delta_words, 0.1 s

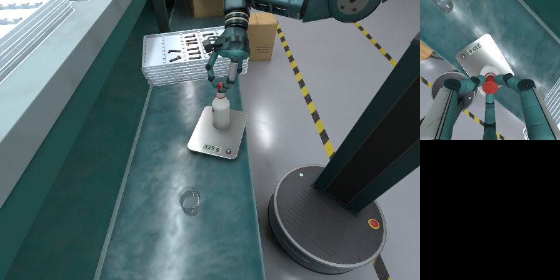R 20 397 533, -24 96 -16, -20 11 97, 23, tips 0 -18 151, 16 9 152, -19 11 152. Camera 584, -3 77 63, 100 4 0

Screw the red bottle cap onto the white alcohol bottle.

R down 2 tipnear 2 tipleft 2 close 15t499511495i483497493m524486485
